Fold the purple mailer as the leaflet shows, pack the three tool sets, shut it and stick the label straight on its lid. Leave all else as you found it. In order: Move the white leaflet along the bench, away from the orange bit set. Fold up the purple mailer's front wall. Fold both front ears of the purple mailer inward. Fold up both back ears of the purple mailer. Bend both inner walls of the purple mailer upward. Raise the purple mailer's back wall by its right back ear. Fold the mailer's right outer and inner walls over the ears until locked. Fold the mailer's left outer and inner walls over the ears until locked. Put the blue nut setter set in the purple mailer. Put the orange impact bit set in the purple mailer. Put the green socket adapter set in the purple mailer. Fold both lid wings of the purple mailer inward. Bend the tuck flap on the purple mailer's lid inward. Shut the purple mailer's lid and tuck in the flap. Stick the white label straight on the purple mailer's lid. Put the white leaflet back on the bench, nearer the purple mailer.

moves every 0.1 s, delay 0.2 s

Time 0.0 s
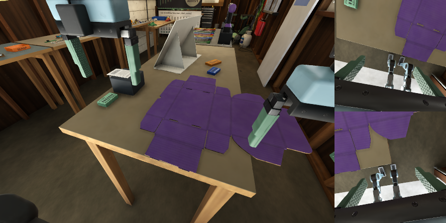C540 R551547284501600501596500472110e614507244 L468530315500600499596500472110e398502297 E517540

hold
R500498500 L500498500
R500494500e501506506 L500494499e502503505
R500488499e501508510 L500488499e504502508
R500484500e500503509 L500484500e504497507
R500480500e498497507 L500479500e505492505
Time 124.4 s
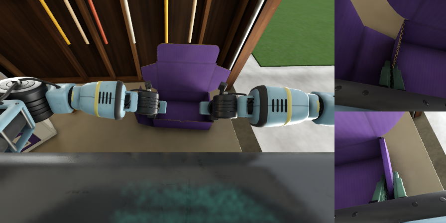C556 R546626341506584554600496495014e614559292 L484629344503587550600500495003e409564304 E500556

hold
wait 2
R504502501499501498496
hold
hold
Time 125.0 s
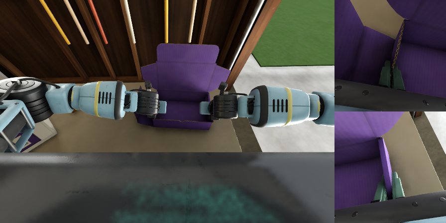C556 R546626341506584555600496495009e614559292 L484629344503587550600500495003e408564304 E500556

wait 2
R504505502e496498504
R504508502
R504510501
R504513501
R504513501
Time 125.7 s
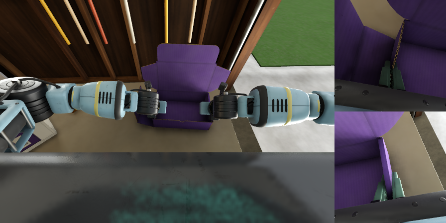C556 R546627341505584555600497495009e614558293 L484629344503587550600500495003e409564305 E500556

hold
hold
R504512501
R504512501498501497510
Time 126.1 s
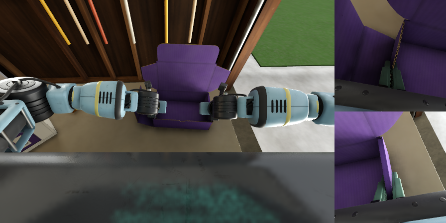C556 R546627341505583555600497495010e614559293 L484629344503587550600500495003e409564305 E500556

R504515501
R501510503
R501509502500501498500
hold
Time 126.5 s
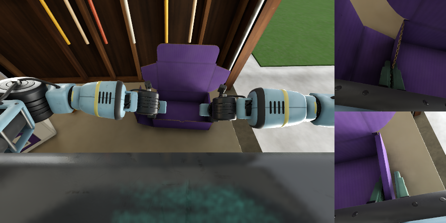C556 R547629341507584554600495495020e614560293 L484629344503587550600500495003e408564304 E500556

R501508503501500499492
hold
hold
hold
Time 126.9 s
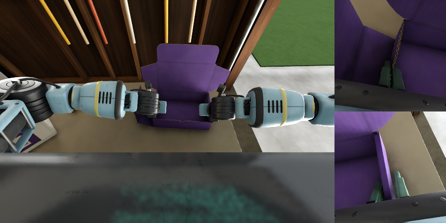C556 R547630341508585553600494494020e613560293 L484629344503587550600500495003e408564305 E500556

hold
R503510503
R503513503
R503516503
R503518503
R504520503
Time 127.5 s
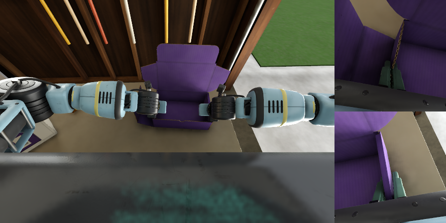C556 R546630341506585553600495496013e613560293 L484629344503587550600500495003e409564305 E500556

R504522503
R504522503
R504522503
hold
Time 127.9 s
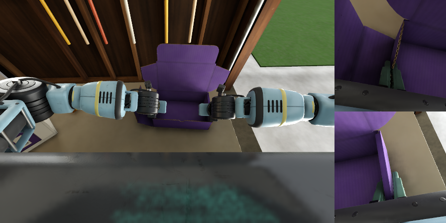C556 R546630341506585552600496496013e613560293 L484629345503587550600500495003e409564305 E500556

hold
R502513503 L498505500500501501523
R501507502 L498502498
R500505502 L499484492
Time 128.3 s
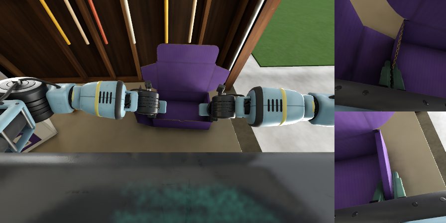C556 R546631341506586551600496496012e613560293 L484629345503587550600500495003e409564305 E500556

L500466483e493481501
R500506501 L501456479e493476502
R500507501503502498500 L500457478e495478502
L501459477499500500500e496480502
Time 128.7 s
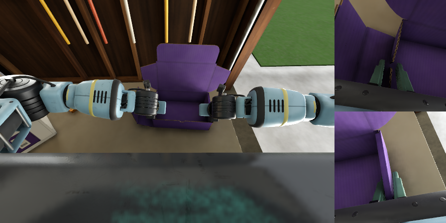C556 R546630340506585552600495496013e613560292 L484623339502587550600501494026e407560305 E500556

L501462479e498480502
L500477487e499487502
L500493496
hold
